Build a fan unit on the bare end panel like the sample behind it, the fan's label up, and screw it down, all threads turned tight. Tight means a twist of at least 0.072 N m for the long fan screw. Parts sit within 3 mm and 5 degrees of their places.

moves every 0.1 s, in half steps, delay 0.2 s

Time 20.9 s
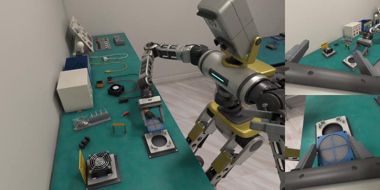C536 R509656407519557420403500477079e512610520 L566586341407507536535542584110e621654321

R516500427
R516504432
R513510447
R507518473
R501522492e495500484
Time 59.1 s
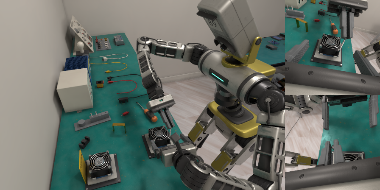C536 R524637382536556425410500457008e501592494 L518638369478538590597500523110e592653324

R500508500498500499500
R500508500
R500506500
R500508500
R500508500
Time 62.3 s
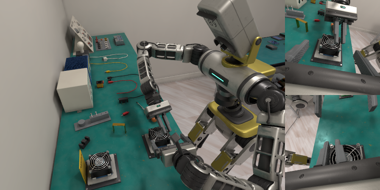C536 R519646386532555423408499461014e501599499 L518638368478537590597500523110e592653324

R408492550503524499500
R415496546500522500500
R425500541500520500500
R428502539500518500500
R418502544500522500500
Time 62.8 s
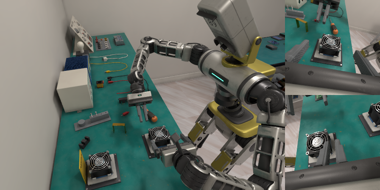C536 R494643400514555418402499482014e507598513 L518638368478537590597500523110e592653324

R407502551500526500500
R407500551500524500500
R415500548500522500500
R425500543500520500500
R430502540502518501500
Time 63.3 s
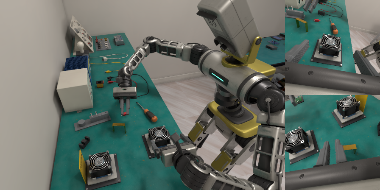C536 R472643413497555417400500503014e511600519 L518638369478538590597500523110e592653324

R418508544502522501500e496498499
R407514551500524500500e496502494
R404520555500526500500
R411526553501524498500
R430522540500518500500
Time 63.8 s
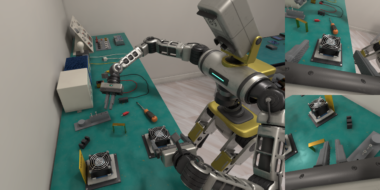C536 R449644425481555419403500522014e511601519 L518638369478538590597501523110e592653324

R453516527500512500500
R477510513
hold
hold
hold
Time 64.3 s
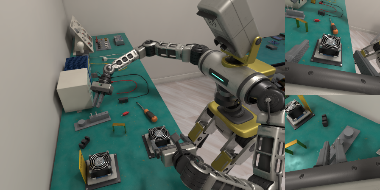C536 R433649435470556423407501536014e509605516 L518638369478538590597500523110e592653324

R499508491
R498518480
R498524480500502500500
R497522489
R499514496
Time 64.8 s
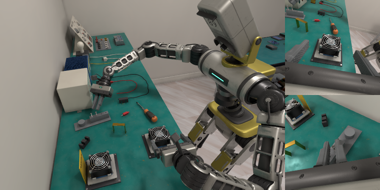C536 R433652432470556423407500536014e508606514 L518638369478538590597500523110e592653324

hold
hold
R500500500500500500486
hold
hold
hold
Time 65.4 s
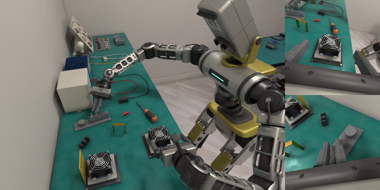C536 R433654431469556423407500537010e508607513 L518638369478538590597500523110e592653324

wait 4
R500482500
R500464500
R502440501
R507430498502498501500
R533440482502488501500
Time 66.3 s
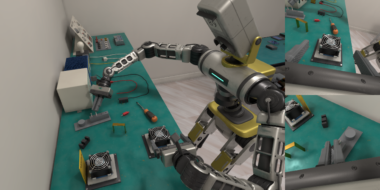C536 R433651431469556423407500537008e508605514 L518638369478537590597500523110e592653324

R562460466500478500500
R582476456498472499500e509484511
R592486452498468499500e506490508
R597492450500466500500
R597492450500466500500
